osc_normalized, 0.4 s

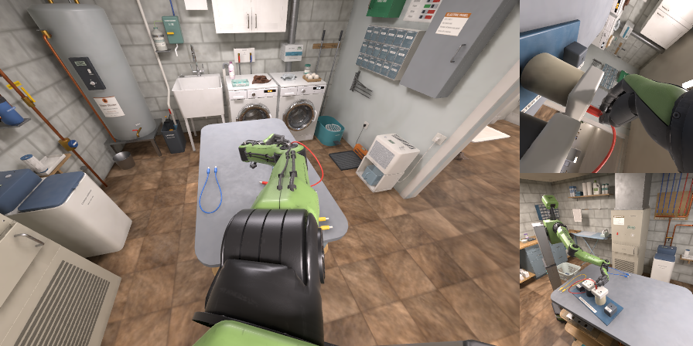R 86 -802 168, -97 -19 -13, 18 -98 5, 3, tips 15 37 125, 23 58 125, 6 52 127, -10 41 62. Base. Head -77 44. Camera 70 -82 665, 16 -70 -70, -98 -22 0

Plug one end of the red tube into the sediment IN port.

[-0.002, -0.001, 0.006, 0.000, 0.000, 0.000, 1.00, 0.000, 0.000, 0.000, 0.000, 0.000, 0.000, 0.000, 0.000, 0.000, 0.000, 0.000, 0.000, 0.000, 0.000, 0.000, 0.000, 0.000]
